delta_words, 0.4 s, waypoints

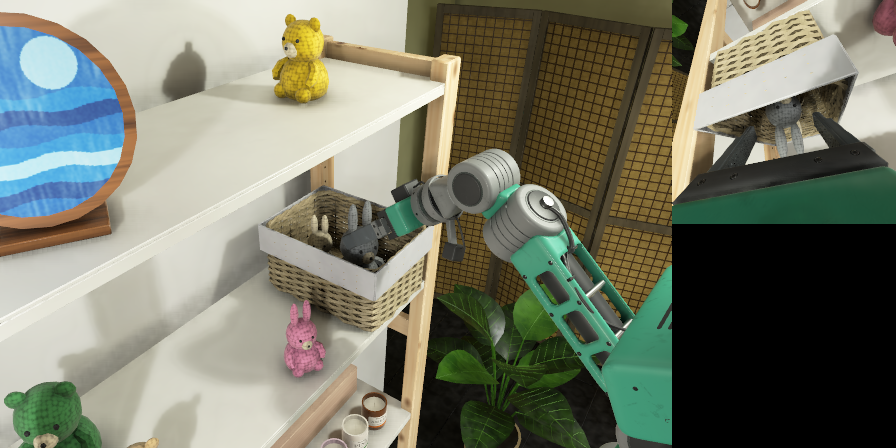R 63 496 799, -51 65 57, -74 0 -67, 96. Camera 2010, 0 52 86, 100 0 0

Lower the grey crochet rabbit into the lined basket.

R right 35 up 45 near 40 tipaway 2 tipleft 2 open 14
